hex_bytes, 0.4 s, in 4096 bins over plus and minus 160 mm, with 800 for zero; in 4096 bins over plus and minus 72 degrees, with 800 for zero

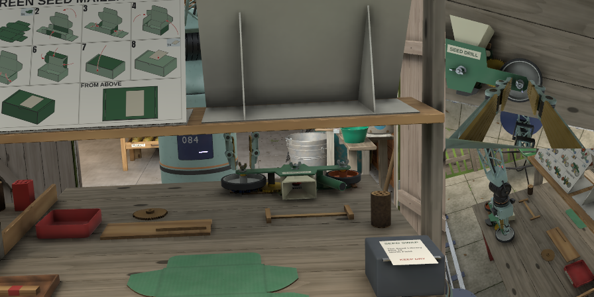R 34 421 1829, 0 100 0, -100 0 -7, 41. Camera 1363, -1 21 98, 100 5 0

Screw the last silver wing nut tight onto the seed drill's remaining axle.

7FC8007FD8008027D9FEC
